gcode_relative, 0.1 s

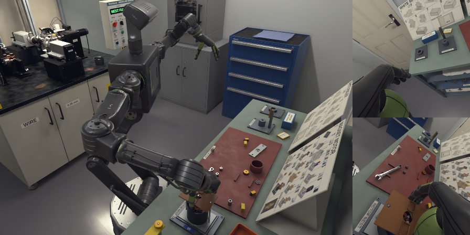R 359 -527 127, -6 3 -100, 48 88 0, 69, tips 14 4 125, 23 87 126, 6 88 125, -10 43 56, -22 42 51. L 333 301 306, 0 0 -100, -100 0 0, 96, tips 15 12 123, 21 -106 124, 4 -106 125, -13 -107 122, -28 -104 102. Base. Camera 376 -1083 775, -13 84 -53, 99 15 -1

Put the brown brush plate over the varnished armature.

T1 G91 G1 X-0.5 Y-0.1 Z-9.1 A0.0 B0.0 C0.0 S54.6
